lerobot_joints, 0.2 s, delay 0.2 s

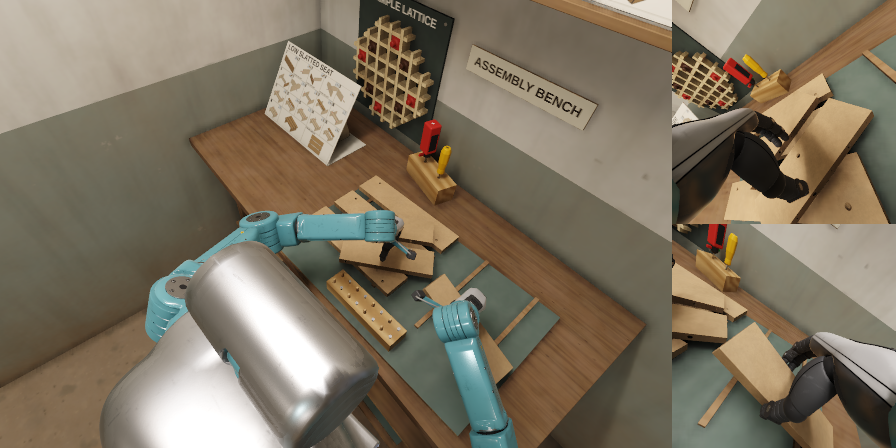R joints 49 19 -46 113 13 -97 64, 531 -82 114, 12 16 -98, 98 -18 9, 59, tips 15 9 124, 24 83 125, 6 83 125. L joints 68 26 -61 96 28 -99 68, 577 161 108, -3 6 -100, -95 -31 1, 65, tips 15 -8 124, 24 -87 126, 7 -87 125. Torso joints 312. Base. Camera 18 -170 959, 47 44 -77, 68 -73 0
{"right_j1.pos": 49.3, "right_j2.pos": 18.7, "right_j3.pos": -46.2, "right_j4.pos": 112.7, "right_j5.pos": 12.9, "right_j6.pos": -97.4, "right_j7.pos": 63.6, "right_grip.pos": 62, "right_thumb_x.pos": 14.6, "right_thumb_y.pos": 8.9, "right_thumb_z.pos": 124.5, "right_index_x.pos": 23.5, "right_index_y.pos": 83.3, "right_index_z.pos": 125.3, "right_middle_x.pos": 6.1, "right_middle_y.pos": 83.4, "right_middle_z.pos": 125.4, "left_j1.pos": 68.4, "left_j2.pos": 26.3, "left_j3.pos": -61.3, "left_j4.pos": 95.9, "left_j5.pos": 28.2, "left_j6.pos": -98.5, "left_j7.pos": 68.1, "left_grip.pos": 67, "left_thumb_x.pos": 15.0, "left_thumb_y.pos": -7.6, "left_thumb_z.pos": 124.3, "left_index_x.pos": 24.0, "left_index_y.pos": -87.3, "left_index_z.pos": 125.6, "left_middle_x.pos": 6.5, "left_middle_y.pos": -87.5, "left_middle_z.pos": 125.5, "t1.pos": 311.8, "forward.pos": 0.0, "left.pos": 0.0, "turn_left.pos": 0.0}

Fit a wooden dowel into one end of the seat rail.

{"right_j1.pos": 39.8, "right_j2.pos": 24.7, "right_j3.pos": -33.9, "right_j4.pos": 123.7, "right_j5.pos": 10.9, "right_j6.pos": -85.7, "right_j7.pos": 73.9, "right_grip.pos": 46, "right_thumb_x.pos": 16.8, "right_thumb_y.pos": 48.8, "right_thumb_z.pos": 114.8, "right_index_x.pos": 21.6, "right_index_y.pos": 61.7, "right_index_z.pos": 122.3, "right_middle_x.pos": 5.3, "right_middle_y.pos": 62.6, "right_middle_z.pos": 120.2, "left_j1.pos": 64.8, "left_j2.pos": 39.5, "left_j3.pos": -57.8, "left_j4.pos": 109.6, "left_j5.pos": 39.6, "left_j6.pos": -86.0, "left_j7.pos": 49.4, "left_grip.pos": 32, "left_thumb_x.pos": 14.9, "left_thumb_y.pos": -24.2, "left_thumb_z.pos": 124.3, "left_index_x.pos": 24.0, "left_index_y.pos": -67.5, "left_index_z.pos": 125.6, "left_middle_x.pos": 6.5, "left_middle_y.pos": -67.7, "left_middle_z.pos": 125.5, "t1.pos": 311.8, "forward.pos": 0.0, "left.pos": 0.2, "turn_left.pos": 0.0}
